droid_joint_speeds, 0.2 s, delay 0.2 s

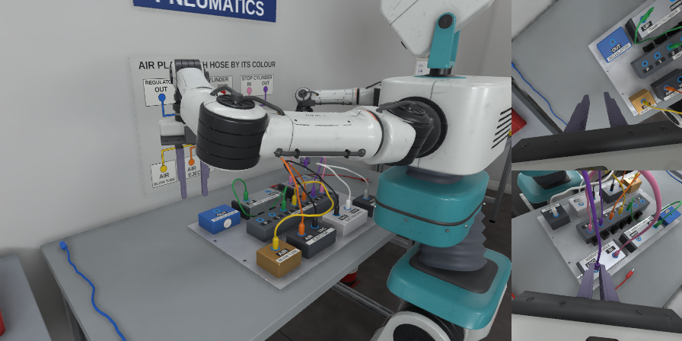R joints 89 26 -93 54 -57 97 74, 512 -132 105, -39 39 -83, 70 71 1, 13. L joints 108 75 -95 101 -83 101 -1, 419 421 171, 0 1 -100, -46 -89 0, 36. Torso joints 372. Base. Camera -167 799 462, 67 -66 -33, -70 -71 1

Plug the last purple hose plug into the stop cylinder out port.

[-0.06, -0.01, -0.01, -0.04, -0.01, -0.04, -0.03, 1.00, 0.00, -0.01, 0.00, -0.01, 0.00, 0.00, 0.00, 0.72, 0.000, 0.000, 0.000, 0.00]
